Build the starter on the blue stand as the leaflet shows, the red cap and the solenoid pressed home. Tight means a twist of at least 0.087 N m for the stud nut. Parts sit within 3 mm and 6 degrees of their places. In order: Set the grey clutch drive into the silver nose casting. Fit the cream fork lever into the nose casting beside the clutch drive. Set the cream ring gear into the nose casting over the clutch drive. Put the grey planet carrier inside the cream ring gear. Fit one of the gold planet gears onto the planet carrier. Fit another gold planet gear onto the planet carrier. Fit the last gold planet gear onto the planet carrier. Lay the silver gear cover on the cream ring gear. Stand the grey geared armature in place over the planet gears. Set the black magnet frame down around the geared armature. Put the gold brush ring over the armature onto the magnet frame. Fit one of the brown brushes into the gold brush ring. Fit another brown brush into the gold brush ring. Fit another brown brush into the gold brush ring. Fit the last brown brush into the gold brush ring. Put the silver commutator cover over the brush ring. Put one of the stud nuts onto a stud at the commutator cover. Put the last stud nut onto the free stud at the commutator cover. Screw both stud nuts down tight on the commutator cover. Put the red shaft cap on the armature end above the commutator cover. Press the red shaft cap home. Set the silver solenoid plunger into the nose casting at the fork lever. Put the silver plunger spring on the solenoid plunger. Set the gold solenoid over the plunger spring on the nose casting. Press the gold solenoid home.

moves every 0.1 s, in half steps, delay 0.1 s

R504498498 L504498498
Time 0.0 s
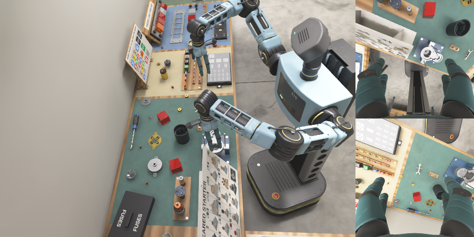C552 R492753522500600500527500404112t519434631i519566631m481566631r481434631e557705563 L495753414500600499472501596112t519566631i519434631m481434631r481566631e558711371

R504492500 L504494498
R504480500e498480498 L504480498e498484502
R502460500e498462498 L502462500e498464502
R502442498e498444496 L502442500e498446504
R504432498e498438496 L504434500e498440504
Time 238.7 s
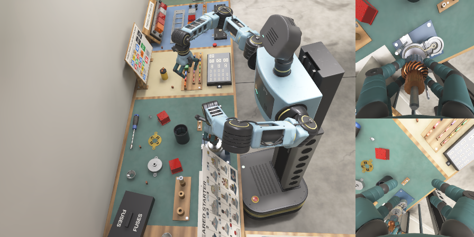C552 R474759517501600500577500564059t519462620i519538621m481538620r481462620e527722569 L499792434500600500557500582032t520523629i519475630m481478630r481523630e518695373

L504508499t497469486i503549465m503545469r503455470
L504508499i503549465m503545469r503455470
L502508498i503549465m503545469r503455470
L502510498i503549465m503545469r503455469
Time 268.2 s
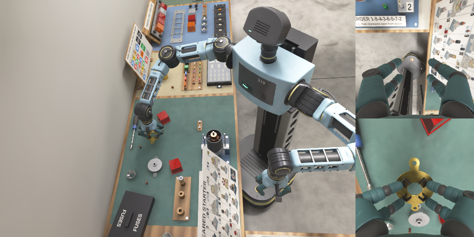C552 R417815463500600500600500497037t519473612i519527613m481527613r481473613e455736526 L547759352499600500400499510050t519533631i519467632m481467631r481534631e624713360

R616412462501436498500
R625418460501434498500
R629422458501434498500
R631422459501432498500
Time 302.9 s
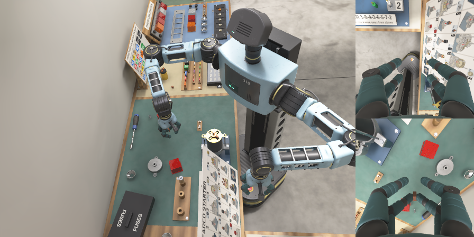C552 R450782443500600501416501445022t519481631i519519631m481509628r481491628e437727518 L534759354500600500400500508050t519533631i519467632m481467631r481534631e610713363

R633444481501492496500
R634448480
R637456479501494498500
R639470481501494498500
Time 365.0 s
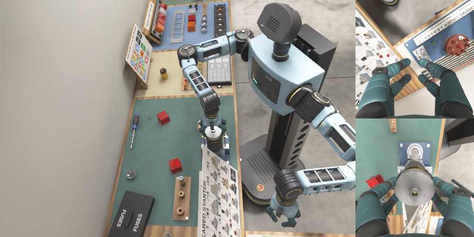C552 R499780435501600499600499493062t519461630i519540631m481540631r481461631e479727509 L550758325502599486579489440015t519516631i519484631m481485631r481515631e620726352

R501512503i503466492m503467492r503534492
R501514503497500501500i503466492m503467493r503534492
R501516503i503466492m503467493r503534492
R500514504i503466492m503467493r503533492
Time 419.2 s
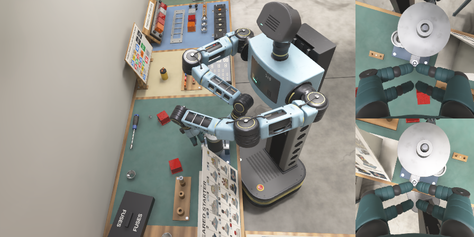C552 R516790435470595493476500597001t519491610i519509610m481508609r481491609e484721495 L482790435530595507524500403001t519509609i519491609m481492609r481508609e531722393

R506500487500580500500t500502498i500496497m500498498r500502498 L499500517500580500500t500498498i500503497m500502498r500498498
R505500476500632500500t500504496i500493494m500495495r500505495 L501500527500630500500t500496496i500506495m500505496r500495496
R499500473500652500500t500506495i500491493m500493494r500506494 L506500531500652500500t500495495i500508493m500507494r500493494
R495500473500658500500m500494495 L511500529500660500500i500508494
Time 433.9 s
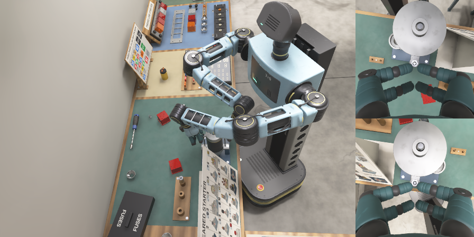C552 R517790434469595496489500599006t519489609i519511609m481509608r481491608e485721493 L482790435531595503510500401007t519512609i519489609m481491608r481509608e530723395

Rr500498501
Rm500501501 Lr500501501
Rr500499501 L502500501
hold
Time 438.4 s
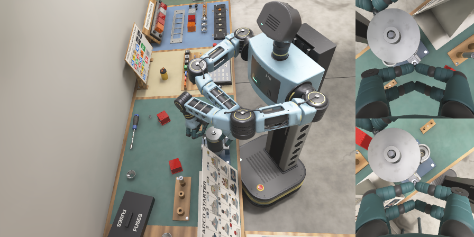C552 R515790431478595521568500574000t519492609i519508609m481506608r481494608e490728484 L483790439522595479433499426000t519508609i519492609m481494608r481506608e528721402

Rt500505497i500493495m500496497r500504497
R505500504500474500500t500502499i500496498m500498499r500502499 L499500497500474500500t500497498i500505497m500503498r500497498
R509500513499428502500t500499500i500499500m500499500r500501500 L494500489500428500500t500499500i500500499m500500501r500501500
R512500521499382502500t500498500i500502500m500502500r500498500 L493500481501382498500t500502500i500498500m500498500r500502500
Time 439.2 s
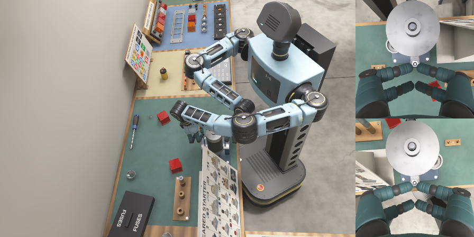C552 R516791434469595501506501600006t519489609i519511609m481508608r481491608e486724490 L482790436530595499494500400006t519511609i519489610m481491608r481509609e529723397

Rm500502501
Rr500499501
Lm500499501
R501498503502492501500t500505500i500495500m500495501r500505501 L503500499500492500500t500495500i500505500m500504501r500495501
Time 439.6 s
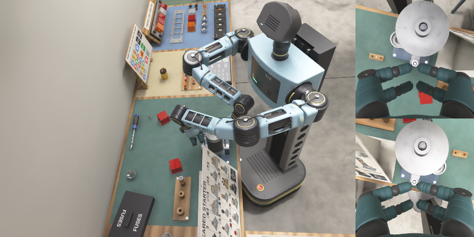C552 R517790435470595496488501599007t519488609i519512609m481511609r481490609e485722493 L482790435530595504513500401008t519512610i519488610m481489608r481511609e530722395

R498498508502452501500m500495500r500505500 L505500494498452499500
R496498514502420501500t500505500i500495500m500495500r500505500 L508498488499422497500t500495499i500505499m500505500r500495500
R499498506502464501500t500500499i500499499m500499499r500501499 L504498495499464497500t500499499i500501499m500501499r500499499
R503500495500540500500t500502498i500496497m500497497r500503497 L500500509501540498500t500498497i500503497m500503497r500498497
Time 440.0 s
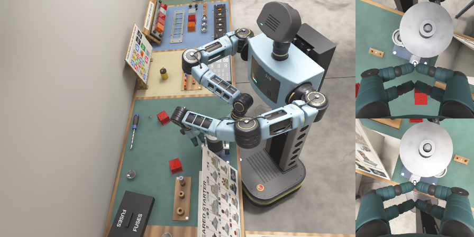C552 R517790435471595491470500595001t519492610i519509610m481507610r481493609e483721496 L482790434529595509531500405001t519509610i519492610m481492609r481507610e531722392

R505500480500610500500t500503497i500495496m500496496r500504496 L499500522500610500500t500497497i500505496m500503496r500496496
R501500474499644502500i500494496m500495496r500505496 L503500528502644501500t500496497i500506496m500505496r500495496
R495500472499656502500t500504497m500495496 L508500530500658500500r500495497
R492500474499650502500i500493495m500494496r500506496 L512500527500652500500t500495497i500507495m500505497r500495497
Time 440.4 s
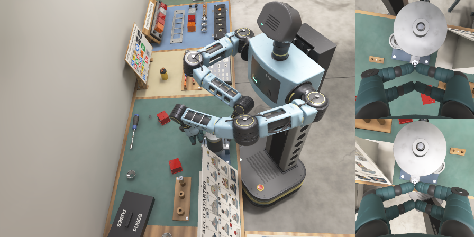C552 R516790434470595502504499600000t519492609i519508609m481506608r481494608e486723490 L482790436531595499496500400001t519508609i519492609m481494608r481506608e529722397

R493500481499610502500t500505497 L511500520500614500500e496482529
R496500489499564502500t500505496i500492494 Li500508494m500506496r500494496
Rm500494495r500506495 Lt500494497
hold
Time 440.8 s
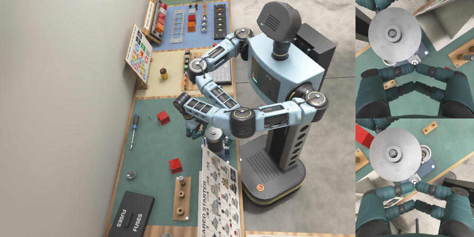C552 R515790431476595521566500575000t519492609i519509609m481506608r481494608e490727484 L483790439524595480434500425000t519508609i519492609m481494607r481505608e528720403

hold
Rm500494496r500506496
R506500505500472500500t500503498i500496497m500497498r500503498 L499500497500474500500t500497498i500505497m500503498r500497498
R510500511500426500500t500501500i500500501m500500501r500500501 L496500489500428500500t500501500i500500499m500501500r500501500
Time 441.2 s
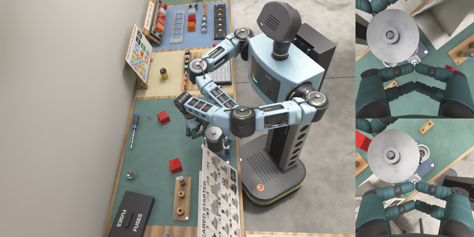C552 R515790431477595522569500572000t519492609i519508609m481506608r481495608e490727484 L483790439523595479432500427000t519508609i519491609m481494607r481505608e528720403

R513500519500380500500t500498500i500502500m500502500r500498500 L493500481500382500500t500502500i500498500m500498500r500502500
R510500527501354498500t500496500i500504500m500503500r500497500 L494500475500354500500t500504500i500496500m500497500r500503500
R508500526500368500500i500503500 L497500477498370499500t500503500i500497500
R505498518502414501500t500498500m500503500r500497500 L499498484498414499500m500498500r500503500
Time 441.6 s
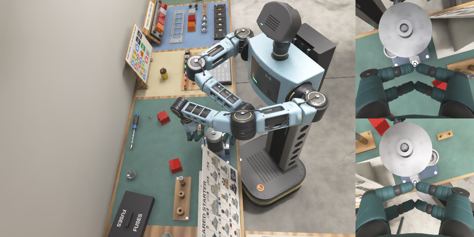C552 R516790433469595505515500599005t519490609i519511609m481508608r481492608e486723490 L482790437530595496485500401005t519511609i519489609m481492608r481508608e529722398

R505498509502458501500 Lm500498500
L501498498500486500500m500498501r500502501
Rr500498501
Rm500501501 Lr500501501
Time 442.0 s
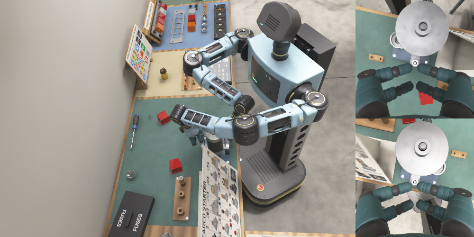C552 R517790434469595497488499599007t519488609i519512609m481510608r481490608e485722492 L482790435531595503512500401007t519512609i519488609m481490608r481510608e530722396

R501500503498492499500t500505500i500495500m500496501r500504501 L503500499500492500500t500495500i500505500m500504501r500495501
R498500510498452499500r500505500 L506498492500452500500r500495500
R496500518498420499500t500505500i500495500m500495500r500505500 L509498484500420500500t500495500i500505500m500505500r500495500
R498498508498464499500t500500499i500499499m500499499r500501499 L505498494501462503500t500499500m500502500r500498500
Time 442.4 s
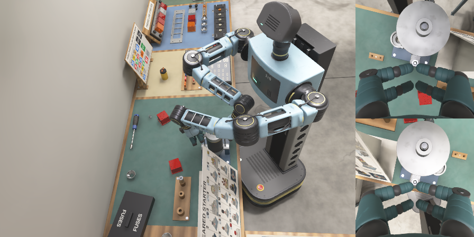C552 R517790435470595495482500598001t519492609i519509610m481508609r481491609e484722493 L482790435531595505518500402002t519509610i519491609m481492609r481508609e530722395

R503500495500540500500t500502498i500496497m500497497r500502497 L503500508501538503500t500498497i500503497m500502497r500497497
R504500482501610498500t500503497i500496496m500497496r500503496 L501500522499610502500i500505496m500503497
R503500475501644498500t500504497i500495496m500495496r500505496 L503500528500644500500t500498498r500496497
R497500472500656500500t500505497i500494496 L508500530500658500500t500496498i500506496m500504497r500496497
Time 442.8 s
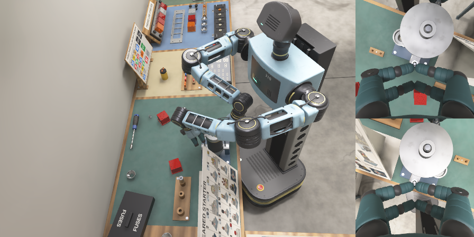C552 R516790435470595495484500599001t519491609i519508609m481506608r481493608e484722494 L482790435530595506517500401000t519508609i519492609m481493608r481506609e530722394

R494500475500650500500m500495497r500505497 L512500527500652500500m500505497r500495497
R493500481500610500500t500505497i500493496m500495497r500505497 L512500521499614502500i500507495r500495496
R498500490500562500500i500492495m500494496r500506496 Lt500495497i500508495m500506496r500494496
Rt500506496
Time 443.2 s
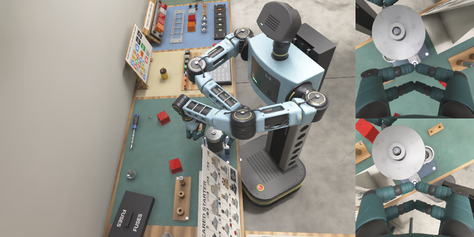C552 R516790431476595519560499580000t519492609i519508609m481506607r481494607e489727485 L483790439525595482441500419000t519508609i519492609m481494608r481505608e528721402

R503500499 L503500503500508500500i500509493m500507495r500493495
hold
L502500501
hold
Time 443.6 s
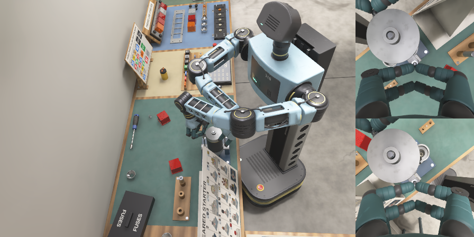C552 R515790431478595521568499573000t519492609i519508609m481506607r481494607e490728484 L483790439522595479432500427000t519508609i519492609m481494608r481505608e528720402

R506500505499474502500t500503498i500496497m500497498r500503498 L499500497500474500500t500497499i500505497m500503498r500497498
R510500511499426502500t500500499i500500499m500499500r500499500 L494500489500428500500t500501500i500501500m500499500r500499500
R512500521499382502500t500498500i500502500m500502500r500498500 L493500481500382500500t500502500i500498500m500498500r500502500
R510500527500352500500t500497500i500504500m500503500r500497500 L494500475500354500500t500504500i500496500m500497500r500503500
R508500526500370500500i500503500 L496500476501370498500
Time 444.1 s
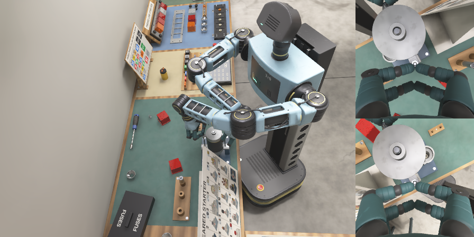C552 R516790432473595514545500589001t519491609i519509609m481506608r481493608e488726486 L482790438527595486455500410001t519509609i519492609m481492609r481506609e528721401

R505500518500412500500m500503500r500497500 L499498484501414498500t500501500i500498500m500498500r500503500
Rt500499500m500503501r500498501 L502498492m500498500r500503500
Rr500498501 Lr500503500
hold
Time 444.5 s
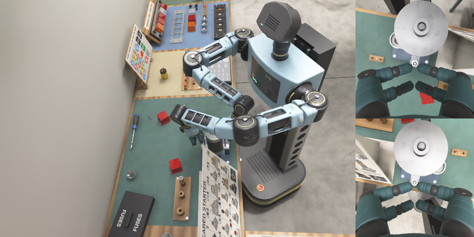C552 R517791434470595496489500599007t519489609i519512609m481510608r481490608e485723493 L482790435530595504511500401007t519511609i519488609m481490609r481509609e530722395

Rr500499501
R501498503500494500500t500505500i500495500m500496500r500504500 L503500499500492500500t500495500i500505500m500504501r500495501
R498498510500454500500r500504500 L504500491498452499500r500495501
R498498514501422503500t500505500m500495500r500505500 L506500487498420499500t500495500i500505500m500505501e517490457
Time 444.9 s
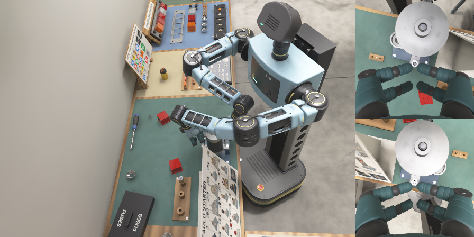C552 R517790435470595496487500599006t519489609i519511609m481510609r481489609e484723493 L482790435530595504513500401005t519510609i519489609m481490609r481511609e530722395

R500500509501464503500t500500499m500496500r500504500 L504500495500462500500t500499499i500501499m500501499r500500499
R504500495500540500500t500502498i500497498m500498499r500502499 L500500509500540500500t500498497i500504496m500502497r500498497
R504500482500610500500t500503497i500495496m500497497r500503497 L501500522500610500500t500497497i500505496m500503496r500497496
R503500475500644500500m500497496r500503496 L502500529500646500500m500504497r500495497
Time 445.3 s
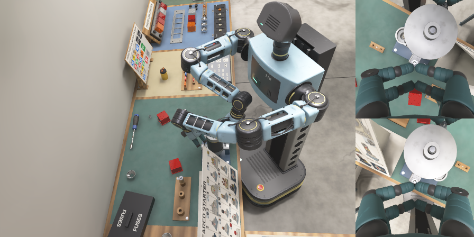C552 R516790435470595490468500595001t519492609i519508609m481507609r481493609e483722496 L482790434529595510533500406001t519508609i519491609m481493609r481507609e531721391

R497500472500656500500t500505497i500494496m500495496r500504496 L508500530500656500500t500496498i500506497
R494500475500650500500i500493496r500505497 L513500528500652500500i500507496m500504498r500495498
R493500481499610502500t500506497i500493495r500505497 L512500521500614500500t500495497i500507495m500505497r500495497
R498500490499562502500t500506496i500492494m500494496r500506496 Li500508494r500495496
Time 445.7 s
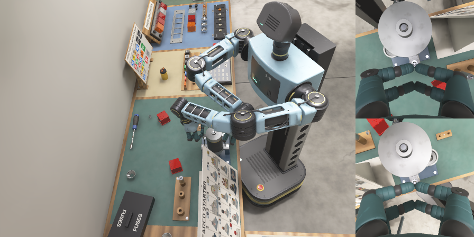C552 R516790432473595515546499589000t519492609i519508609m481506608r481494607e489727486 L482790438528595487456500410000t519508609i519491609m481494608r481506608e528721402

Li500509494m500506496r500494496
R503500499
hold
hold
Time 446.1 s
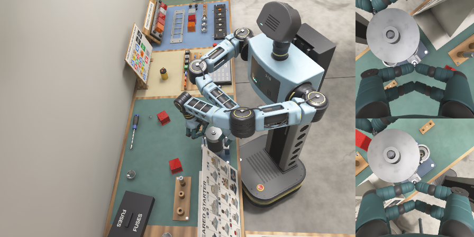C552 R515790431477595522568500573000t519492609i519508609m481506608r481494608e490728484 L483790439523595479433500426000t519508609i519492609m481494608r481505608e528720403

R507500508498452499500t500503498i500496497m500497498r500503498 L497500492500452500500t500497498i500504497m500503498r500497498
R512500517500402500500t500499500i500499500m500501500r500501500 L494500484500404500500t500499500i500499500m500501500r500500499
R512500526500362500500t500498500i500502500m500502500r500498500 L493500477500362500500t500502500i500498500m500498500r500502500
R510500527502354501500t500496500i500504500m500503500r500497500 L496500474498356499500t500504500i500496500m500497500r500503500
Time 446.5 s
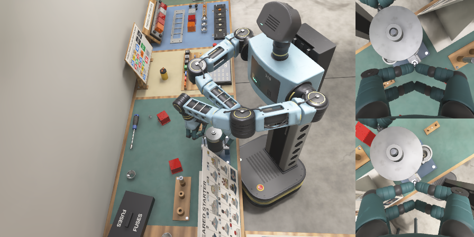C552 R516790431474595516554500584000t519492609i519508609m481506608r481494608e489727485 L482790438526595484447500415000t519508609i519491609m481494608r481506608e528721402

R506500520500390500500 L498500479498390499500
R505498513500436500500t500498500i500502500m500503500r500497500 Li500498500
L502498496500474500500m500498500r500503500
Rm500502501r500498501 Lm500498501
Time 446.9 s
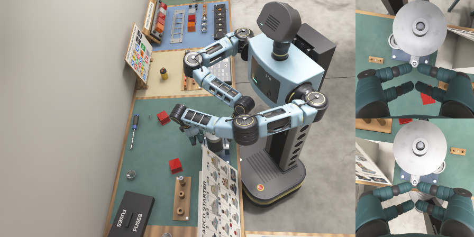C552 R517791434469595497491500600007t519488609i519512609m481509608r481491608e485723492 L482790435531595503509500400008t519512609i519488609m481491608r481509608e530722396

Rr500498501 Lr500502501
R502500501
R499500506500474500500t500505500i500495500m500496501r500504501 L503498495500474500500t500495500i500505500m500505501r500496501
R496500514502428501500m500495500 L506498487500428500500m500505500r500495500
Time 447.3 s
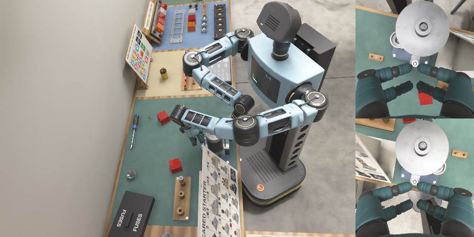C552 R517790434469595496488500599007t519488609i519512609m481511609r481489609e485723493 L482790435531595504513500401008t519512609i519488609m481489609r481511609e530722395

R496500514502436501500t500505500i500495500m500495500r500505500 L505498489500436500500t500495500i500505500m500505500r500495500
R502500501500500500500e500494500 L502498501502502501500m500502500
R504500486500578500500t500502498i500497497m500498498r500502498 L500498515502580501500t500498498i500503497m500503498r500498498
R504502478500630500500t500503497i500495496m500497497r500504497 L501500527500632500500t500497496i500505495m500504496r500496496
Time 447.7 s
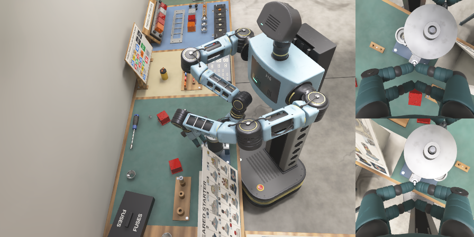C552 R516790435471595490468500595001t519492610i519509610m481507609r481493610e483722497 L482790434529595510532500405001t519508610i519491610m481493610r481507610e532722390

R499502473500652500500t500505497i500493495m500495496r500505496 L505500531499652502500t500495496i500507494m500506495r500494495
R493500472500660500500t500505497m500495496r500506496 L511500529499660502500i500508495m500506496
R492500479500636500500i500492495m500494496r500506496 L512498526499636502500i500509495m500507496r500494496
R495500487499590502500 L512498517500590500500t500494497i500509494r500493496
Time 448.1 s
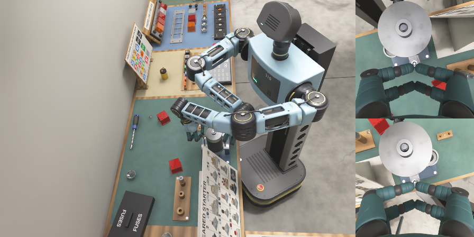C552 R516790432473595514545499589001t519492609i519509610m481506608r481494608e488725487 L482790438527595487455500411001t519508609i519491609m481495608r481506608e528722401

R498500495t500506495i500491493m500493495r500506495 L507500508t500494496i500510493m500507495r500493495
hold
R502500501500504500500t500506496i500492494m500495496r500506496
Rt500504498i500494496m500497498r500503498
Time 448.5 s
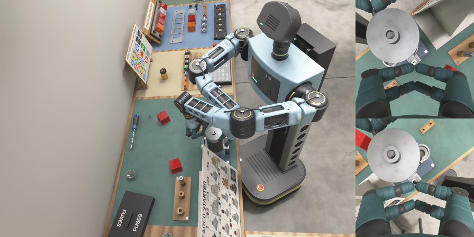C552 R515790431477595521568500573000t519492609i519509609m481505608r481494608e490728484 L483790439523595479432500427000t519508610i519491610m481495609r481506608e528720403

Rt500505497m500496497r500504497
R504500502500492500500t500504498i500495497m500497498r500503498 L503500499500492500500t500495497i500507495m500505496r500495496
R507500510500452500500t500501499i500498499m500499499r500501499 L497500492500452500500t500498499i500503498m500502499r500498499
R511500518500404500500t500499500i500501500m500501500r500499500 L494500484500404500500t500501500i500499500m500499500r500501500
R511500525500366500500t500496500i500504500m500503500r500497500 L493500477500366500500t500504500i500496500m500497500r500503500
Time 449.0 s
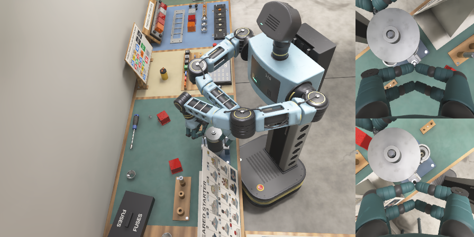C552 R516790431477595520564499577000t519492610i519509610m481506608r481494609e490727484 L483790439524595481436500423000t519508610i519491610m481495609r481506608e528721402

R509500528500356500500m500503500r500497500 L496500474498356499500m500496500r500504500
R505500522500392500500i500503500 L498500479499392497500i500496500
R505500513500438500500i500501500m500503500r500497500 L501498489501436498500i500499500m500497500
hold
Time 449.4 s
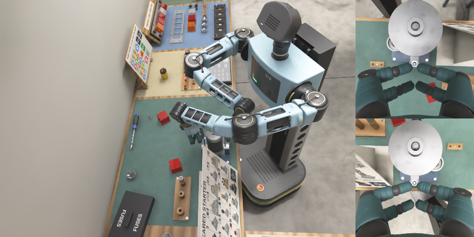C552 R517791434469595500499500600007t519488610i519512610m481509608r481491609e486723491 L482790436531595500501500400007t519511610i519488610m481491609r481510609e529722396

R502498501500492500500 L503498499500492500500m500498500r500501500
Li500501499
hold
R502500501
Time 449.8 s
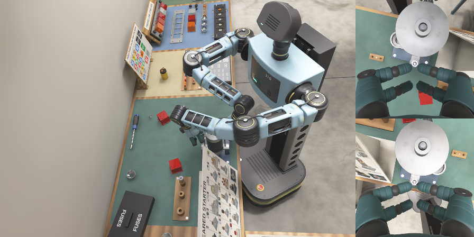C552 R517790435469595496487500599008t519488610i519512610m481511608r481489609e485723493 L482790435531595504513500401008t519512610i519488610m481489609r481511609e530723395

R499500506500476500500t500506499i500495499m500496500r500505500 L503500497500474500500t500494500i500505500m500505500r500495500
R498500514500428500500 L505500489499428502500
R498498514500436500500i500495500m500496501 L505500489500436500500i500505500m500505500r500495500
R502500501500500500500t500500499m500496501r500504500 L501500503500502500500t500499499r500498500
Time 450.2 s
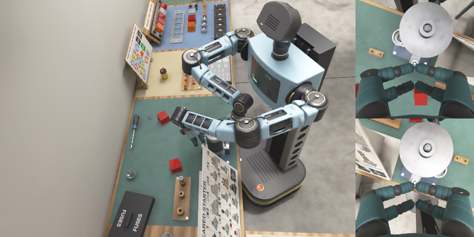C552 R516791435471595491469500595001t519492609i519509609m481508608r481492609e484722494 L482790434529595510531500405001t519508610i519491610m481492609r481507609e531722393

R503500488500580500500t500501499i500498498m500499499r500501499 L499500517500580500500t500498498i500504497m500502498r500498498
R504500478498632499500t500503498i500495496m500497497r500504497 L500500529499632502500t500496496i500507494m500505495r500495495
R499500473500652500500t500505498m500496496r500504496 L505500531499652502500t500494495i500508493m500507494r500493494
R495500473500658500500t500505497i500494496m500495496r500505496 L511500529499660502500m500506495r500494495
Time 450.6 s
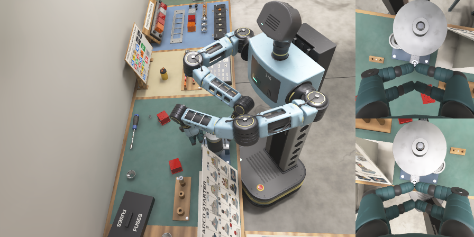C552 R517790434470595502505500600001t519492609i519508609m481507608r481494608e485723492 L482790436530595499496500400000t519508610i519491609m481494608r481506608e530723396

R492500479500632500500t500505496i500493495r500505496 L512500526498636499500e492482541
R495500487499586502500t500505496i500492494m500495496 L512500517498590499500
R498500495499542502500t500506496m500494496r500506496
hold
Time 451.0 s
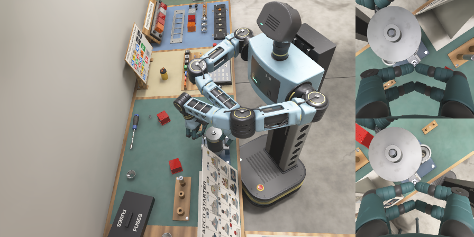C552 R515790431477595521566500575000t519492609i519509609m481506608r481494608e489728485 L483790439523595479434500425000t519508609i519491609m481494608r481506607e528720403

hold
Rt500504498i500494496m500497498r500504498
R504500502500492500500i500495497r500503498 L502498501500492500500t500496497i500506495m500504497r500496497
R509500509500450500500t500501499i500498499m500499499r500501499 L496500494500452500500t500499499i500502499m500501499r500499499
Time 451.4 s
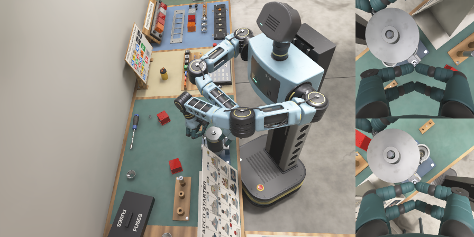C552 R515790431478595521568500573000t519492609i519509609m481506608r481494608e490728484 L483790439522595478432500427000t519508609i519491609m481494608r481506607e528720403

R512500517500404500500t500499500i500501500m500501500r500499500 L493500486500404500500t500501500i500499500m500499500r500501500
R512500526500366500500t500496500i500504500m500503500r500497500 L493500477500366500500t500504500i500496500m500497500r500503500
R509500528500356500500 L496498474500356500500m500497500r500503500
R505500522500392500500i500502500 L498498479500390500500i500498500
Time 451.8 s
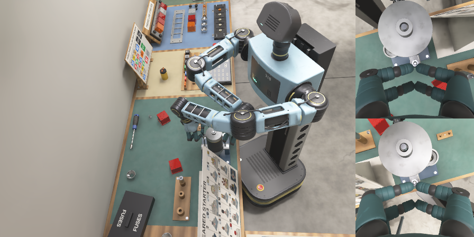C552 R516791433470595508525500597004t519490609i519510609m481508608r481493608e488726487 L482791437530595492474500403004t519510609i519490609m481492608r481508608e528721401

R503500512500436500500m500502500r500497500 Lm500498500r500502500
Rm500502501 Lm500498501r500502501
Rr500498501 Lr500502501
hold
